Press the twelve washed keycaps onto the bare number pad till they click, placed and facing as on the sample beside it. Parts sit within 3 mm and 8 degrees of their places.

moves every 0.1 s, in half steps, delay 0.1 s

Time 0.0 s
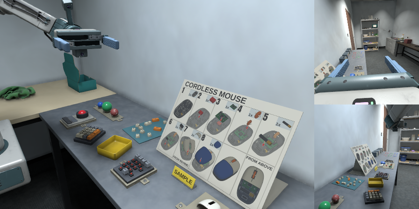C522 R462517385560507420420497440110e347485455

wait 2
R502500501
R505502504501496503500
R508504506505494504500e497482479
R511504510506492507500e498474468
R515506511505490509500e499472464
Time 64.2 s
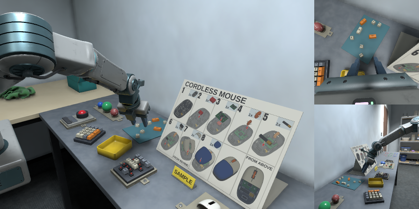C522 R482605457514587547596500471042e440516358

R526510617502456501500
R530514614503456499500
R534520614503456499500
R537524608503458499500
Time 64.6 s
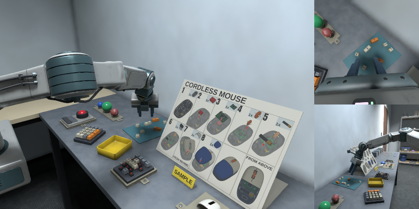C522 R487607482498587549600501503042e452535375

R537532591503464499500
R530534567501472498500
R520532541501484498500
R512528521501492498500
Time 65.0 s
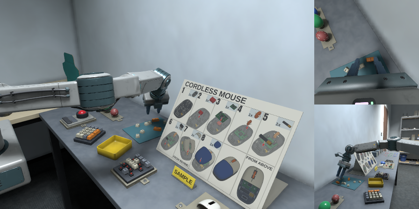C522 R493613501484586548596501529042e456551399

R506518505
R504508502
hold
hold
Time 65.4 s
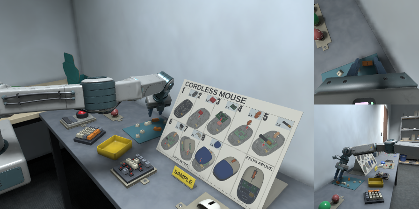C522 R495617504483586548594501533042e456554404

hold
R500512500
R500524500
R500526500
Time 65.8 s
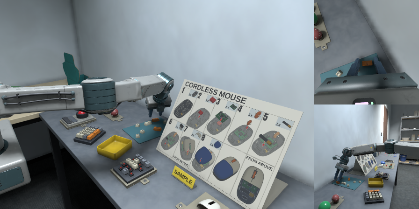C522 R495619504483586548595500532042e456555404

R500518500
R498510499
hold
hold
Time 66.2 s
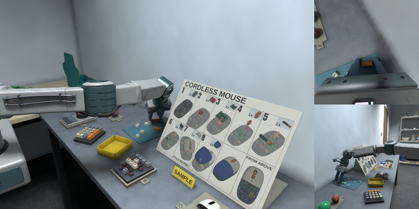C522 R495622504483586548595500532042e456557404

R500500500500500500497
R500500500500500500496
hold
R500498500500500500497
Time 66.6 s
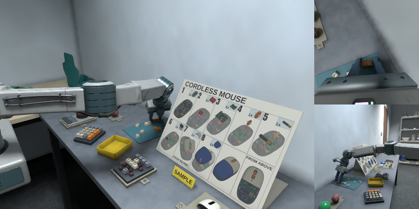C522 R495622504483586548595500532038e456557404

hold
R500500500500500500497
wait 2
R500498500
R500484500
